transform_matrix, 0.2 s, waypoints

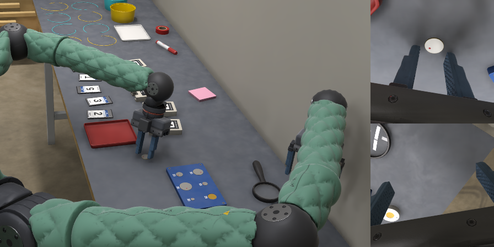R 645 -660 147, 0 0 -100, 0 -100 0, 110. L 630 -160 21, -26 0 -97, 0 -100 0, 33. Camera -557 -920 984, 76 40 -52, 51 -85 9
right matrix: 1.000 0.000 -0.002 0.645 0.000 -1.000 0.001 -0.660 -0.002 -0.001 -1.000 0.147; gripper: 0.110
left matrix: 0.966 0.001 -0.259 0.630 0.001 -1.000 -0.001 -0.160 -0.259 0.000 -0.966 0.021; gripper: 0.033

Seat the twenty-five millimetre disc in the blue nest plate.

right matrix: 1.000 -0.001 -0.001 0.644 -0.001 -1.000 0.000 -0.660 -0.001 0.000 -1.000 0.147
left matrix: 0.966 0.002 -0.257 0.630 0.002 -1.000 -0.001 -0.161 -0.257 0.000 -0.966 0.015
